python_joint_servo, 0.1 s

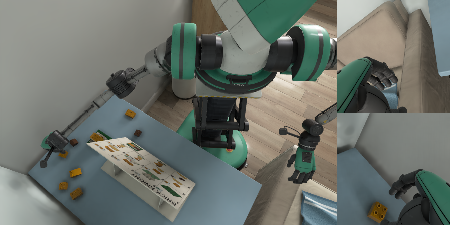R joints 9 54 20 57 12 -74 73, 305 -785 788, 0 0 -100, -26 -97 0, 46, tips 15 16 124, 23 77 126, 7 77 125, -10 41 65, -22 40 59. L joints 47 92 -88 139 -6 -42 91, 352 269 814, 16 -3 -99, -98 9 -17, 46, tips 15 -17 124, 21 -77 125, 4 -78 125, -12 -78 122, -27 -80 109. Torso joints 265. Base. Camera 591 -195 1782, -46 -7 -89, -7 100 -4
right.servo_j([0.150, 0.937, 0.352, 0.988, 0.213, -1.290, 1.280])
right.gripper.move(0.046)
right.move_thumb(0.015, 0.016, 0.124)
right.move_index(0.023, 0.077, 0.126)
right.move_middle(0.007, 0.077, 0.125)
right.move_ring(-0.010, 0.041, 0.065)
right.move_little(-0.022, 0.040, 0.059)
left.servo_j([0.819, 1.614, -1.545, 2.418, -0.102, -0.731, 1.592])
left.gripper.move(0.046)
left.move_thumb(0.015, -0.017, 0.124)
left.move_index(0.021, -0.077, 0.125)
left.move_middle(0.004, -0.078, 0.125)
left.move_ring(-0.012, -0.078, 0.122)
left.move_little(-0.027, -0.080, 0.109)
torso.move(0.265)
base.move(0.000, 0.000, 0.000)

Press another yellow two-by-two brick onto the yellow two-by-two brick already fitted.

right.servo_j([0.190, 0.907, 0.312, 0.908, 0.183, -1.216, 1.297])
right.gripper.move(0.045)
right.move_thumb(0.015, 0.018, 0.124)
right.move_index(0.024, 0.076, 0.126)
right.move_middle(0.007, 0.076, 0.125)
right.move_little(-0.021, 0.040, 0.059)
left.move_thumb(0.015, -0.016, 0.124)
left.move_index(0.021, -0.078, 0.125)
